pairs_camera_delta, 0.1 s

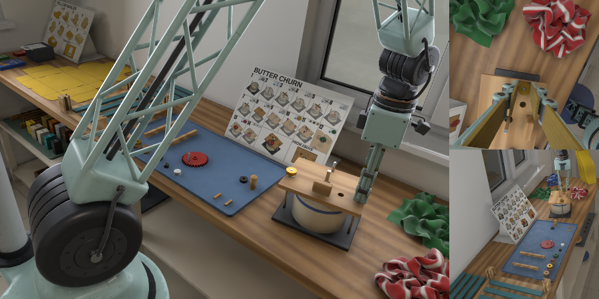R 354 104 913, -7 85 53, -47 44 -77, 27. Base. Camera 716, 7 -85 -53

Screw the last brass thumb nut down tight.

position x=+0 y=-1 z=+0 rotation rx=-1.3 ry=+17.0 rz=+10.6 grip=-7 | base forward=+0 left=+0 turn_left=+0.0
